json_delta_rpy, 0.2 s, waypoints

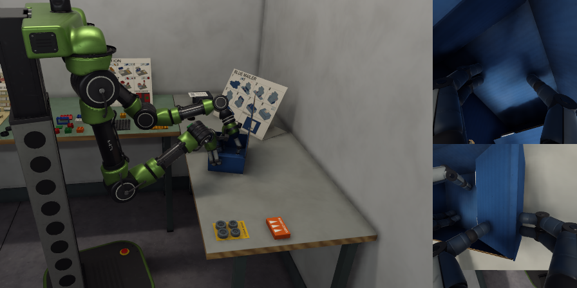R 564 -91 858, 44 9 -89, -43 -86 -29, 42, tips 0 -31 130, 12 28 131, -12 28 130. L 669 7 819, 0 1 -100, 37 -93 0, 72, tips 0 46 145, 12 -44 146, -12 -43 146. Base. Camera -28 -1275 1613, 39 80 -46, 91 -42 4

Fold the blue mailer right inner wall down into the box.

{"right": {"position": {"x": 3.8, "y": -3.2, "z": -25.1}, "rotation": {"roll": -16.5, "pitch": 8.8, "yaw": -8.2}, "grip": 0.32, "thumb": {"thumb_x": 0.0, "thumb_y": 1.5, "thumb_z": -0.3}, "index": {"index_x": 0.0, "index_y": -0.5, "index_z": 0.0}, "middle": {"middle_x": 0.0, "middle_y": -1.3, "middle_z": -0.1}}, "left": {"position": {"x": -1.9, "y": 0.9, "z": -18.4}, "rotation": {"roll": 0.6, "pitch": 0.3, "yaw": -0.2}, "grip": 0.56, "thumb": {"thumb_x": 0.0, "thumb_y": 1.6, "thumb_z": 1.0}, "index": {"index_x": 0.0, "index_y": 4.1, "index_z": 0.2}, "middle": {"middle_x": 0.0, "middle_y": 3.0, "middle_z": 2.0}}, "base": {"forward": 0.3, "left": 0.2, "turn_left": 0.0}}
